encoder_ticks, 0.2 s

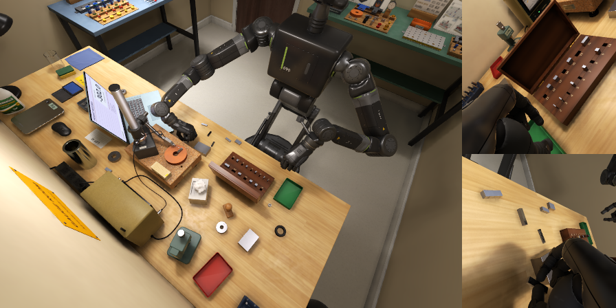R joints 60 35 -57 41 -75 93 42, 526 -287 790, 23 26 -94, -65 76 5, 0, tips 17 35 106, 19 55 108, 6 44 66, -10 40 59, -21 41 53. L joints 25 51 -31 132 40 -80 33, 392 196 891, 0 0 -100, -94 35 0, 11, tips 15 -28 125, 15 -65 125, 6 -44 74, -10 -40 66, -21 -39 60. Torso joints 297. Base. Camera 943 254 1712, -45 -30 -84, -60 80 4
2733,2446,1399,2518,1200,3103,2521,0,17,35,106,19,55,108,6,44,66,-10,40,59,-21,41,53,2335,2625,1690,3552,2504,1135,2419,11,15,-28,125,15,-65,125,6,-44,74,-10,-40,66,-21,-39,60,297,0,0,2048

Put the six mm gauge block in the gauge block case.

2740,2461,1403,2549,1205,3112,2545,0,17,39,105,19,52,107,6,44,66,-10,42,59,-21,41,53,2335,2625,1690,3552,2504,1135,2419,11,15,-28,124,15,-66,125,6,-44,74,-10,-40,66,-21,-39,60,297,0,0,2048
